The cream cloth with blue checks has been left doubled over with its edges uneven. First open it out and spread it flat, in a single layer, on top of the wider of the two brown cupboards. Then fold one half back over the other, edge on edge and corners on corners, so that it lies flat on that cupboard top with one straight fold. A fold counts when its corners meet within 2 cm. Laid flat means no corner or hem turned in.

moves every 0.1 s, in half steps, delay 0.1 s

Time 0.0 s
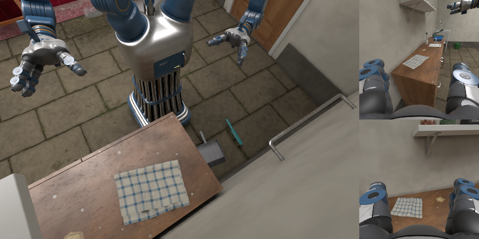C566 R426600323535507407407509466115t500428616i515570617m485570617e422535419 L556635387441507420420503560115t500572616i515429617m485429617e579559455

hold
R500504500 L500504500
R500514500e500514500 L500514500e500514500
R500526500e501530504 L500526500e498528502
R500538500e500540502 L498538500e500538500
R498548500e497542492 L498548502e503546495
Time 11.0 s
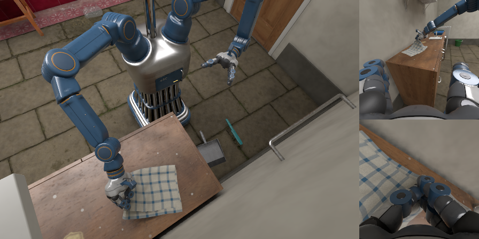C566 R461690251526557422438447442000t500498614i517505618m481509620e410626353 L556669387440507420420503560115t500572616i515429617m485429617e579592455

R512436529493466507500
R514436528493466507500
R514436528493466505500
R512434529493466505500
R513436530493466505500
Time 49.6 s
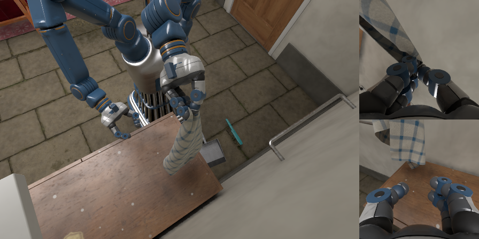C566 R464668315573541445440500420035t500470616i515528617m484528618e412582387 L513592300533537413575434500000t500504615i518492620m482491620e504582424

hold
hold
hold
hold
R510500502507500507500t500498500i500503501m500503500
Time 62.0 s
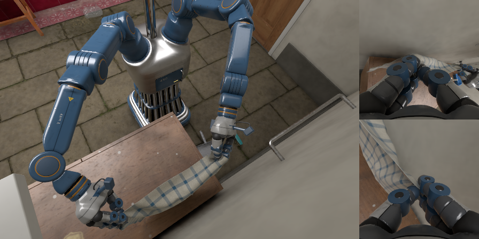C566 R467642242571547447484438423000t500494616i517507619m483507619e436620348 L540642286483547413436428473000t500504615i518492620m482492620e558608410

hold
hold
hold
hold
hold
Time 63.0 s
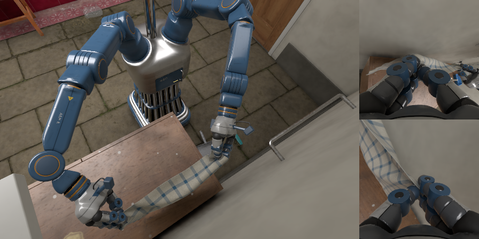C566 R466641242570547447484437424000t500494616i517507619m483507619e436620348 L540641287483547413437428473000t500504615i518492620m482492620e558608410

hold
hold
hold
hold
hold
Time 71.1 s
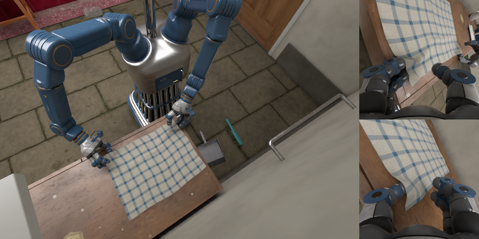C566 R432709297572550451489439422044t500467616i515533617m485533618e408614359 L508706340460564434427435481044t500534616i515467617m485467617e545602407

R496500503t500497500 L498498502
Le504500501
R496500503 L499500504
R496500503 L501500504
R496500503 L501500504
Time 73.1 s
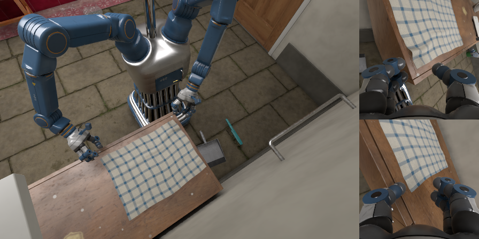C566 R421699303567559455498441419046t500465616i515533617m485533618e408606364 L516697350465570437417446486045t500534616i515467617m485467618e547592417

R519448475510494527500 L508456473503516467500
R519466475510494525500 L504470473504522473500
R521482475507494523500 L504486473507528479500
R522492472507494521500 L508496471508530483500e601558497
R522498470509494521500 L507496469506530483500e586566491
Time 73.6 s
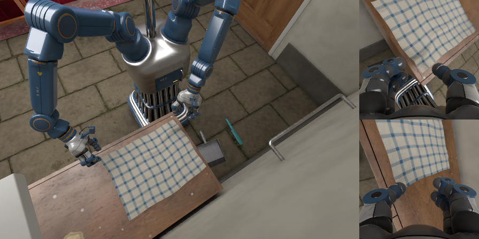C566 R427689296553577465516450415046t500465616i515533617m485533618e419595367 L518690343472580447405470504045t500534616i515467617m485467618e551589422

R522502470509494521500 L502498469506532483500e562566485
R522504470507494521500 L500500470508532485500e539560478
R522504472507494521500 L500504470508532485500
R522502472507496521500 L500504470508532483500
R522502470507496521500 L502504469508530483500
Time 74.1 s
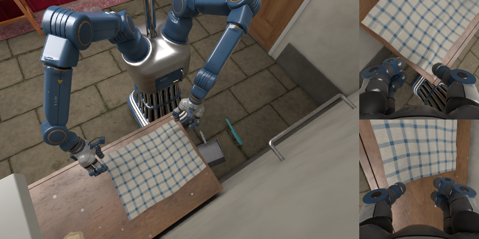C566 R433690288538589474530461413046t500465616i515533617m485533618e429597363 L519690334472588462406484531045t500534616i515467617m485467618e566606417

R522502470507494523500 L502502471508530483500
R524502470507494523500 L502502471508532483500
R524504472507494521500 L500502470508532485500
R522504472507496521500e561534477 L500504470508532483500
R522502470507496521500e565542476 L500504470508532483500
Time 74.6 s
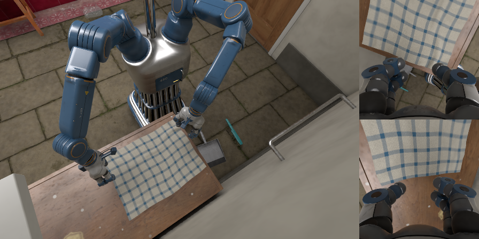C566 R439691279520596482541475412046t500465616i515533617m485533618e443602357 L519691326477595477418494557045t500534616i515467617m485467618e562617407

R524502470507494521500e559550475 L502504469508530483500
R522504470507494521500e551554478 L502502469508530483500
R522504470507494521500e543560479 L500502470506532483500
R520502473507494521500e533562479 L500504470506530483500
R519502477507496517500e520558483 L500502476506524485500
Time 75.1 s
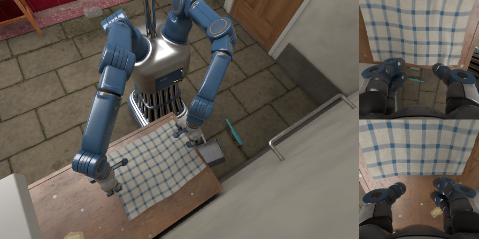C566 R446692271500599490549491413046t500465616i515533617m485533618e459616351 L520692317488599490439501579045t500534616i515467617m485467618e549626397

R514502484504498514500e510544484 L499500482504518489500
R505502493e505524491 L499500492501510494500
L500500498
R500498502500500500500
L500498500500500500500
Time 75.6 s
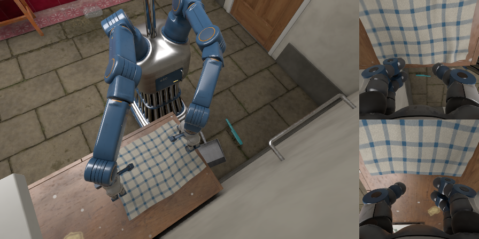C566 R448692268492599492551497414046t500465616i515533617m485533618e462626348 L520692313494600494449502586045t500534616i515467617m485467618e540631392

R500500500
hold
R500504502 L498504502
R500518502500498500500 L499518504
R502534502e512518498 L501534506500498500500
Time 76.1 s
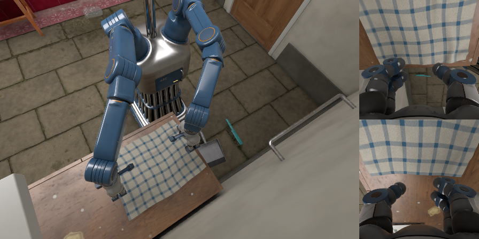C566 R448693268492599493551498414046t500465616i515533617m485533618e462626348 L520693314494600494449502586045t500534616i515467617m485467618e539631392

R503550504500496500500e513526494 L503550506500496500500
R503558506500496500500 L503560508500496500500
R501552504500496500500 L503552508500496500500
R502538502 L501536504
R500520502 L501520504
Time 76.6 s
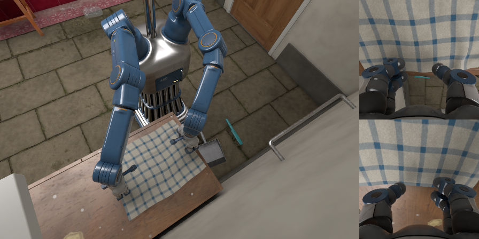C566 R449707269492599493554498416046t500465616i515533617m485533618e464632347 L521706315494600494446502584045t500534616i515467617m485467618e542636392

hold
hold
hold
hold
L498500500
R500504502 L498504500
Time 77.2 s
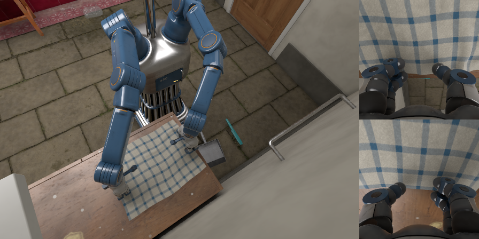C566 R449708269492599493554498416046t500465616i515533617m485533618e464634347 L521708315494600494446502584045t500534616i515467617m485467618e543637392

R498510502 L500510500
R499516504 L500516502
R499520504 L500520502
R500516502 L500518502
R498512502 L500512500
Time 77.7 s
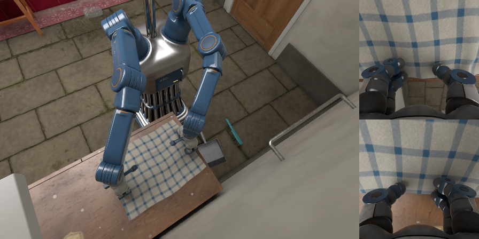C566 R449712269492599493554498416046t500465616i515533617m485533618e465635347 L521712315494600494446502584045t500534616i515467617m485467618e543639392

R498512502
L500508500
Rt500499500 Lt500500501
hold
Rt500503500i500497500m500497500 Lt500498500i500502500m500503500
Rt500504500i500495500m500494499 Lt500495500i500504500m500505500
hold
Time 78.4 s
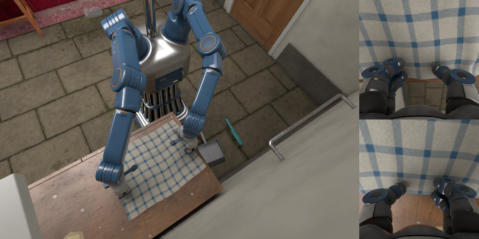C566 R449712270492599493554498416044t500466616i515533617m485533618e465636346 L520712316494600494446502584043t500534616i515467617m485468617e542640392

Rt500504500i500495500m500495500 Li500504500m500505500
Rt500505500i500495500m500495500 Lt500495500i500504500m500505500
Ri500495500 Li500504500m500505500
Rt500505500i500495500m500495500 Lt500495500i500504500m500505500
Rt500505500i500495500m500495500 Lt500495500i500504500m500505500
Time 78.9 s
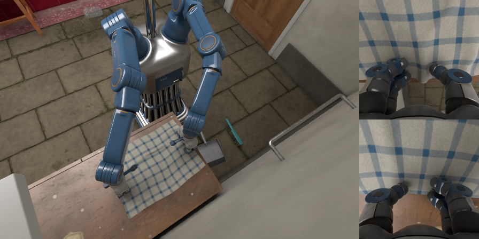C566 R448712270492599493554498416034t500470616i515527617m485526617e465636346 L520712316494600494446502584033t500529616i515473617m485474617e542640392

Rt500505500i500495500m500495500 Lt500495500i500504500m500505500
Rt500505500i500495500m500495500 Lt500495500i500504500m500505500
Rt500505500i500495500m500495500 Lt500495500i500505500m500505500
Rt500505500i500495500m500495500 L500508498t500495500i500505500m500505500
Rt500506500i500495500m500495500 Lt500495500i500505500m500505500
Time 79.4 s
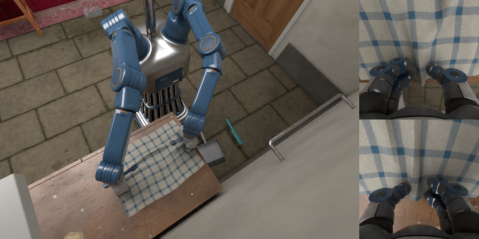C566 R449712270492599493554498416024t500474616i515522618m485520618e465636346 L520712316494600494446502584021t500523616i515478617m485481617e542640392

Rt500506500i500494500m500494500 Lt500495500i500505500m500504500
Rt500506500i500494500m500494502 Lt500495500i500505500m500504500
Rt500506500i500494500m500493503 Lt500495500i500505500m500505503
Rt500506500i500493502m500492501 Lt500495500i500506500m500505503
Rt500506500i500493503m500492499 Lt500495500i500507503m499506502
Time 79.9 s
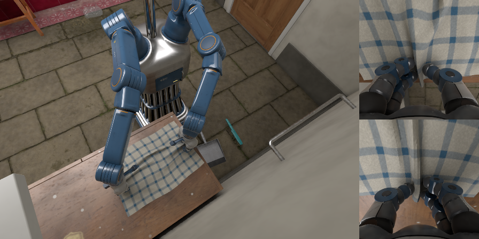C566 R449712269493599492554497416010t500481616i515515618m485513621e465636347 L521712315494600493446502584008t500516616i515484618m485488618e542640392

Rt500506500i500493501m500494498 Lt500495500i500507502m499504501
Rt500506500i500495500m500495498 Lt500495500i500508500m499503500
Rt500506500i500496499 Lt500495500
Rt500506499 Lt500495500i500506498
R496514503t500507499 Lt500494499m499497501
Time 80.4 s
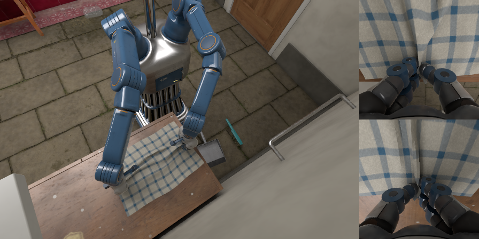C566 R449712269493599492554496416000t500489617i515508619m485507619e465635347 L521712315494600493446503584000t500511617i515492620m485494619e542640392

Rt500507499i500498499 Lt500499499
Rt500503499m500502501
Rt500501498i500501500 L500512500i500503499
Rt500507496i500498499m501497499
Rt500510494i500495498m501494497 Li500503498
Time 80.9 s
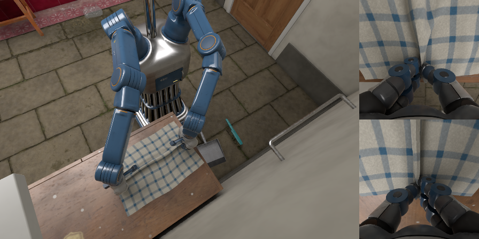C566 R449711269493599492554496416000t500491617i515508620m484509620e464635347 L521712315494600493446503584000t500511617i516494619m485494619e542640392

Rt500513492i500492496m501491495 Lt500495497i500506497m500502499
Lt500492495i500508495m500505497
R498514502 Lt500489493i499511494m500508496
hold
hold
hold
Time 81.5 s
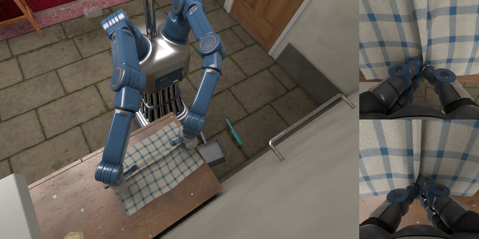C566 R449712269493599492554497416000t500493617i516507619m484509620e464635347 L521712315494600493446503584000t500511616i516496618m485495618e542640392

Lt500488493m500508495
hold
R498506502500500500500 L498504502500500500500
R498496502498500498500 L498494502498500498500
R498480502497500496500 L500478502495500497500
R500462502493500495500 L500462502495500495500
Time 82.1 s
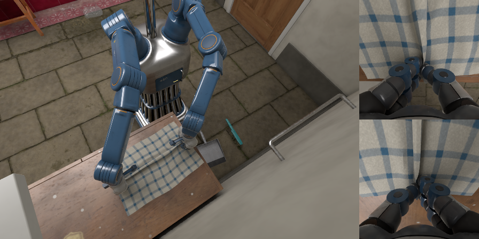C566 R449711269495599491554495416000t500493617i516507619m484509620e465634347 L520711315496600492446504584000t500510616i516496618m484494619e543639392

R502454500493500495500t500511493m501491496 L500456500493500495500
R501454496495500495500 L501456496493500495500
R503450492491500491500 L504450489491500491500
R506438487484500484500t500510494i498494497m501492496 L508436483484500486500
R508428483481500481500t500507496i498497499m501495498 L511428478479500483500
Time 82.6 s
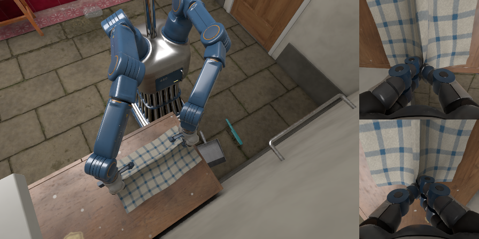C566 R449698268502598483553484417000t500493617i517507619m484509620e465624349 L521698314503599484447515583000t500510616i516496618m484494618e544630394

R507428481481500483500t500506497i498498499m501496498 L511428476481500481500
R509430476481500483500 L510430474481500483500
R509430478481500483500 L512430474481502483500e481458511
R510436482484500484500 L513436478484502484500
R508448485488500486500 L507448481486500488500
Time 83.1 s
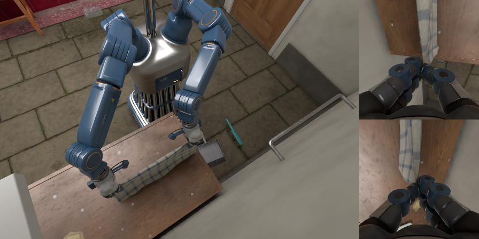C566 R452678262519592465548461422000t500493617i517507619m484509620e460611354 L525678307519592466452539579000t500510616i516496618m484494618e540617397

R502468490493502491500e483484507 L506468487491500491500
hold
R500496500
hold
hold
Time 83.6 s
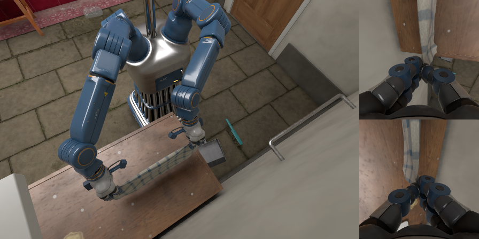C566 R453673260523589461545455423000t500493617i517507619m484509620e457607355 L526673305523589461455545577000t500510616i516496618m484494618e538614398

hold
hold
hold
hold
hold
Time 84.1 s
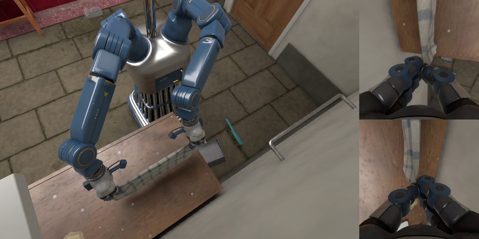C566 R453673260523589461545455423000t500493617i517507619m484509620e457607355 L526673304523589461455545577000t500510616i516496618m484494618e538614398

hold
hold
L500498500
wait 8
R492512499 L492512499
R484528500 L484528500
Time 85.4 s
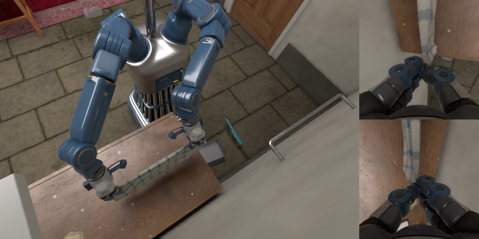C566 R453673260523589461545455423000t500493617i517508619m484509620e457607355 L526673304523589461455545577000t500510616i516496618m484494618e538614398

R477542507496500499500 L477542509498500498500
R473548520493500497500 L473548520493500497500
R470546533493500495500 L470548533492500497500
R471548539491500495500 L471546539491500495500
R473548538491500495500 L473548538491500495500
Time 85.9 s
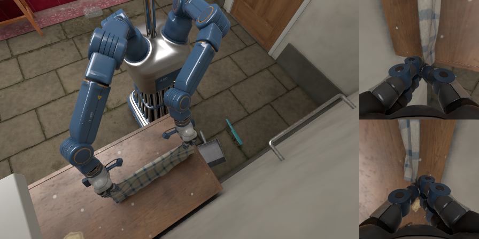C566 R446684264525587458544451425000t500493617i517508619m484509620e453606355 L519684308525587458455549575000t500510616i516496618m484494618e538614398

R475548538491500495500 L475548536491500495500
R477548538491500495500 L477548538491500495500
R477548538491500495500 L477548538491500495500
R477546538491500495500 L479548537493500495500
R479544537493500495500 L479546537493500495500
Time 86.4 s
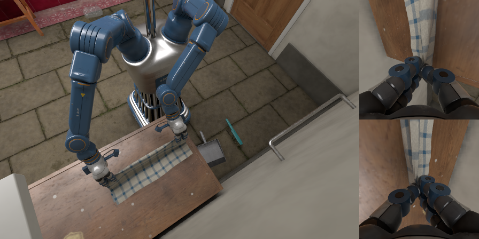C566 R440698274529582450542443430000t500493617i517508619m484509620e443603357 L513698318529582450458558570000t500510616i516496618m484494618e534611398

R481536533495498497500 L481536533493500497500
R482530529498498498500 L482528531
R484524529 L484524529
R486520528 L486520526
R485516522 L487516522
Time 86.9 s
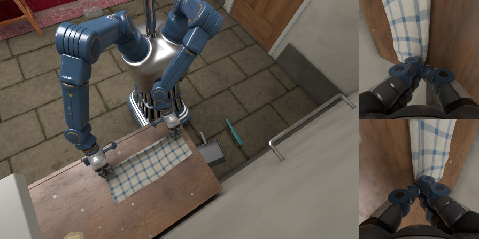C566 R434708283532579447541439432000t500493617i517508619m484509620e434604356 L507708327531579447459561568000t500510616i516496618m484494618e530612397

R488512518 L488514518
L494508511
R498500502
hold
hold
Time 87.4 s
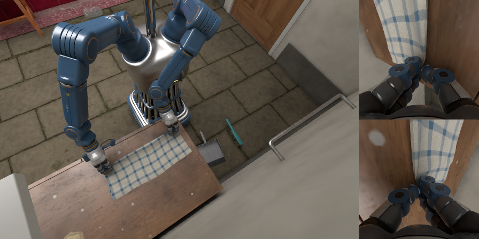C566 R432711287532579448541439432000t500493617i517508619m484509620e432604357 L505711331531579447459561568000t500510616i516496618m484494618e529613396

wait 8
Rt500505497 Lt500490494i499509495m501508496
R500500502t500498499i498503501m501502500 Lt500498497i499500498m501500499
R498500502t500486501i498511500m501509499 L498500502t500512500i499487500m501488500
Rt500481500i498517499m501516499 Lt500515500i499480499m501481499
Rt500482499i499517498m501517498 Lt500518500i498479500m501480500
Rt500487499i500514499 Lt500511500i499485501m500485501
R500502502t500489499i500509499m500509499 Lt500510500i500491500m500491500
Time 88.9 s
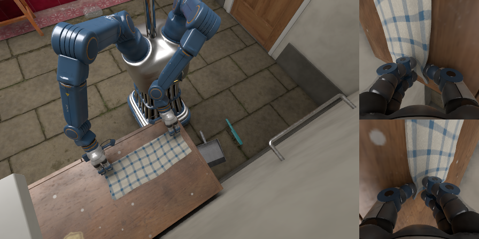C566 R432710287532579447541439432013t500481616i515517618m484517619e432604357 L505710331531579447460561568014t500520615i516483617m485483617e529613396

Rt500491500m500504499 Lt500508501
R498504502500500500500t500491500 Lt500509501i500498500
R498504502t500491502 Lt500509502
hold
Rt500492503 Lt500508503
